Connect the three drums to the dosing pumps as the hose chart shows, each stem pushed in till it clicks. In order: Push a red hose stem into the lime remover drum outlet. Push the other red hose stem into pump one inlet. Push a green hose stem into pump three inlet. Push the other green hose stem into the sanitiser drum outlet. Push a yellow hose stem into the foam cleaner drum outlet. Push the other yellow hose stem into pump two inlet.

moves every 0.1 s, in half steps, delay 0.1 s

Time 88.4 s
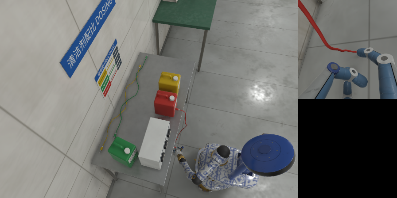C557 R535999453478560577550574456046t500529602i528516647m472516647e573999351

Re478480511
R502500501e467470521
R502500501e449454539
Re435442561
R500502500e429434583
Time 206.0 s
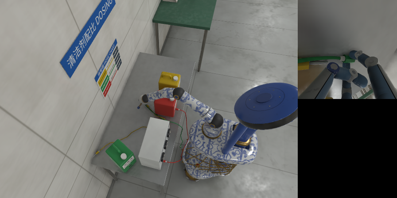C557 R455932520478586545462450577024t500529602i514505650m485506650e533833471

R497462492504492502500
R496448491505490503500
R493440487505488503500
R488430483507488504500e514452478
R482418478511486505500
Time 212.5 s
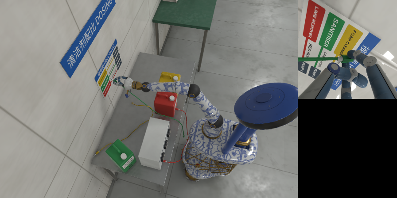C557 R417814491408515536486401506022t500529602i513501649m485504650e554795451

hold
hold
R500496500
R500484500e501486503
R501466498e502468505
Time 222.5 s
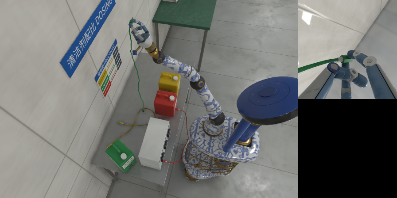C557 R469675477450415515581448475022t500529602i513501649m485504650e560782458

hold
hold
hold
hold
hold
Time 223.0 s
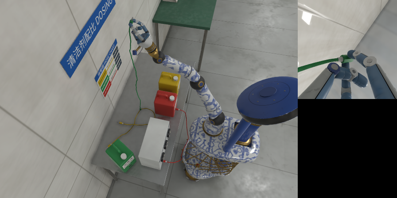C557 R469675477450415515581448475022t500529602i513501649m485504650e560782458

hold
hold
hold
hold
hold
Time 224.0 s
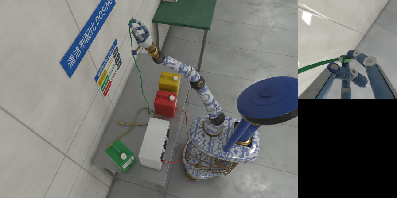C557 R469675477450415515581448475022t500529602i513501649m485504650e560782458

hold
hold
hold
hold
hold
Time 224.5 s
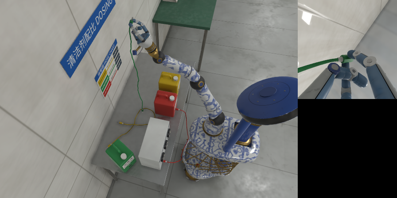C557 R469675477450415515581448475022t500529602i513501649m485504650e560782458

hold
hold
hold
hold
hold
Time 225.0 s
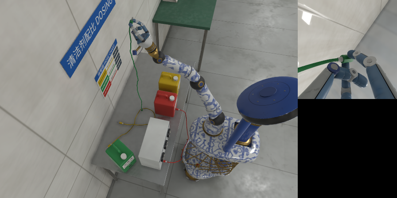C557 R469675477450415515581448475022t500529602i513501649m485504650e560782458

hold
hold
hold
hold
hold
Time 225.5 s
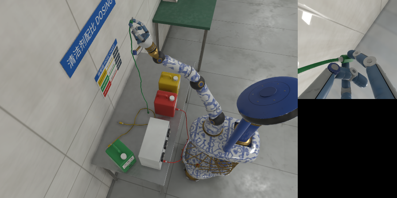C557 R469675477450415515581448475022t500529602i513501649m485504650e560782458

hold
hold
hold
hold
hold
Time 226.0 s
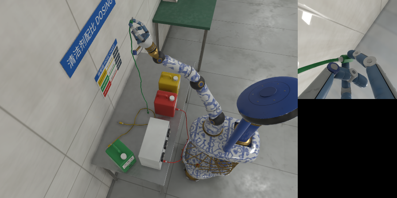C557 R469675477450415515581448475022t500529602i513501649m485504650e560782458

hold
hold
hold
hold
hold
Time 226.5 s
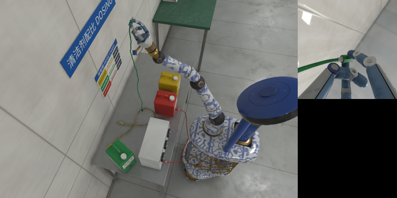C557 R469675477450415515581448475022t500529602i513501649m485504650e560782458

hold
hold
hold
hold
hold
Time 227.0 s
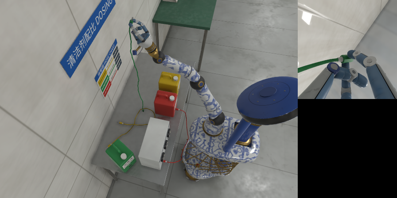C557 R469675477450415515581448475022t500529602i513501649m485504650e560782458

hold
hold
hold
hold
hold
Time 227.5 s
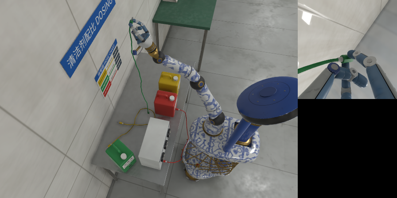C557 R469675477450415515581448475022t500529602i513501649m485504650e560782458

hold
hold
hold
hold
hold
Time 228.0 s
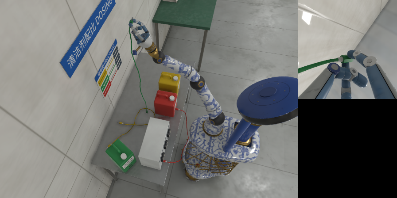C557 R469675477450415515581448475022t500529602i513501649m485504650e560782458

hold
hold
hold
hold
hold
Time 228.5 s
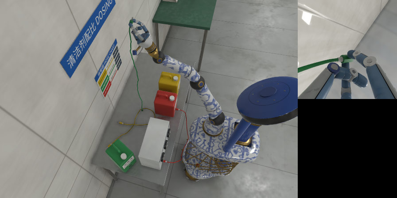C557 R469675477450415515581448475022t500529602i513501649m485504650e560782458

hold
hold
hold
hold
hold
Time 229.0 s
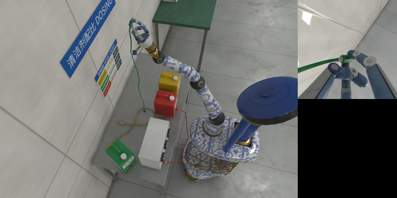C557 R469675477450415515581448475022t500529602i513501649m485504650e560782458

hold
hold
hold
hold
hold
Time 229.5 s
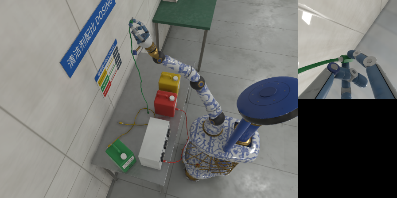C557 R469675477450415515581448475022t500529602i513501649m485504650e560782458

hold
hold
hold
hold
hold
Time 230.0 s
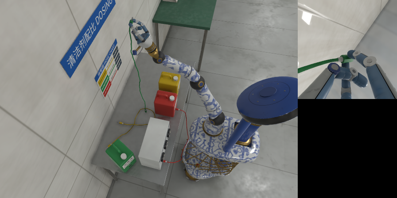C557 R469675477450415515581448475022t500529602i513501649m485504650e560782458

hold
hold
hold
hold
hold
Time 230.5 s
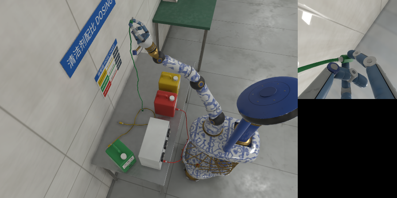C557 R469675477450415515581448475022t500529602i513501649m485504650e560782458

hold
hold
hold
hold
hold
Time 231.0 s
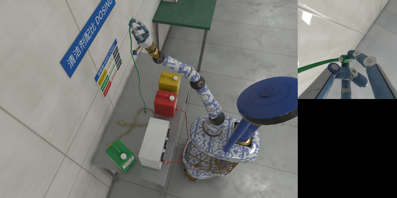C557 R469675477450415515581448475022t500529602i513501649m485504650e560782458

hold
hold
hold
hold
hold
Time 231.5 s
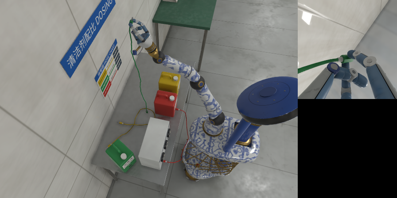C557 R469675477450415515581448475022t500529602i513501649m485504650e560782458

hold
hold
hold
hold
hold
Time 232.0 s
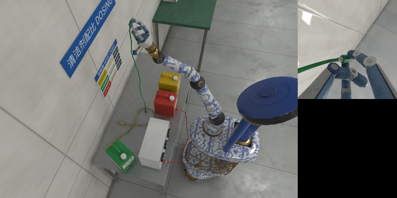C557 R469675477450415515581448475022t500529602i513501649m485504650e560782458

hold
hold
hold
hold
hold
B501496500
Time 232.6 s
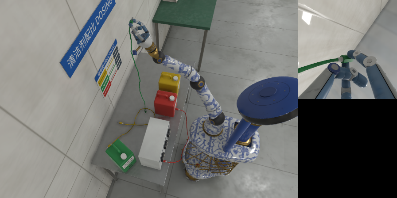C557 R469675477450415515581448475022t500529602i513501649m485504650e560782458

B502486500
B503474500
B504464500
B505455500
B506449500
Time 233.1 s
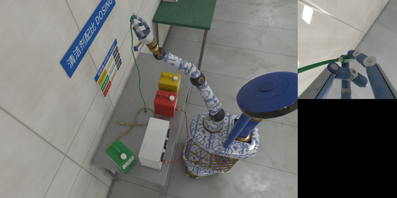C557 R470675487450415515581448475022t500529602i513501649m485504650e562782468

B507444500
B507442500
B507442501
B507446501
B506453500
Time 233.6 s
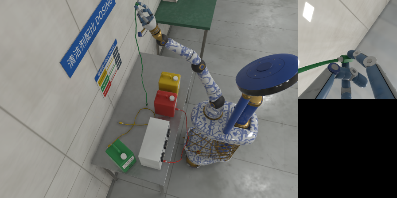C557 R475675515450415515582448475022t500529602i513501649m485504650e567782496

B505460500
B503470500
B502482500
hold
hold
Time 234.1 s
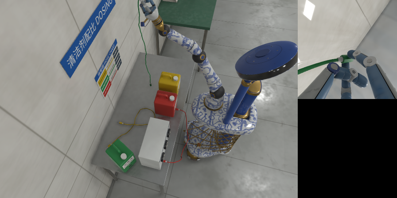C557 R478675534450415515582448475022t500529602i513501649m485504650e570782515

hold
hold
hold
hold
hold
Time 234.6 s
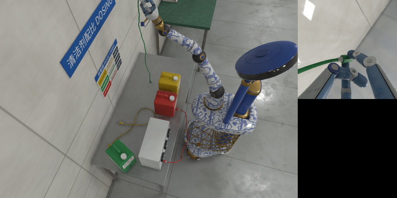C557 R478675534450415515582448475022t500529602i513501649m485504650e570782515

hold
hold
hold
hold
hold
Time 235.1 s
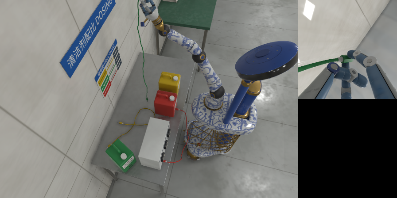C557 R478675534450415515582448475022t500529602i513501649m485504650e570782515

hold
hold
hold
hold
hold
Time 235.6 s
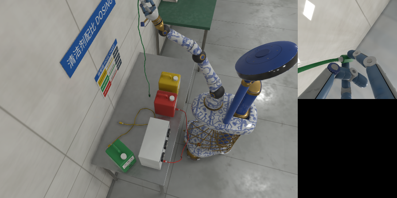C557 R478675534450415515582448475022t500529602i513501649m485504650e570782515

R497500492
R495500484500498500500
R492502476499496497500
R490504470
R487504464499496497500
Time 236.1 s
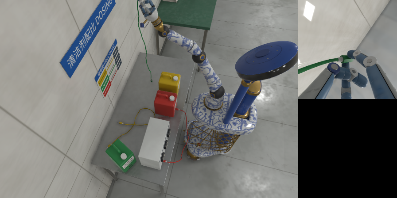C557 R477675531449415515582447477022t500529602i513501649m485504650e570782514

R482504460499494497500
R482506452499494497500
R482506448500494496500
R481508441498494495500
R479510435498494495500
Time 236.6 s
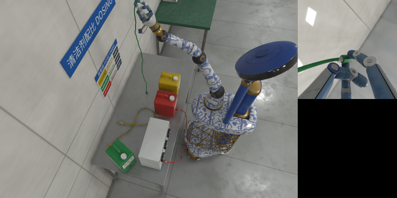C557 R473677520446417513581445481022t500529602i513501649m485504650e569780510

R477512430499494493500
R474514424499492493500
R475516418499492493500
R476520416499494493500e490498475
R479524418498496490500e496496478
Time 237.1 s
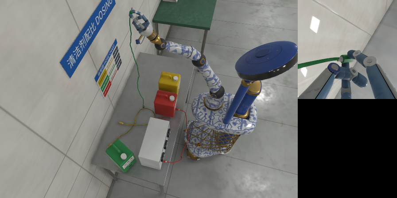C557 R466680500441420510579440487022t500529602i513501649m485504650e568779503

R482532421499498488500e503494477
R490540423499500488500
R498550429498502486500
R505560437497506485500
R515566445497508483500
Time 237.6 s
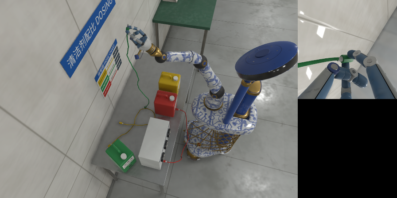C557 R462690480433426511573432488022t500529602i513501649m485504650e570777498

R522570453497510483500
R527572460496512482500
R533572465495514484500
R540574466495514484500e556480470
R543570473495514484500
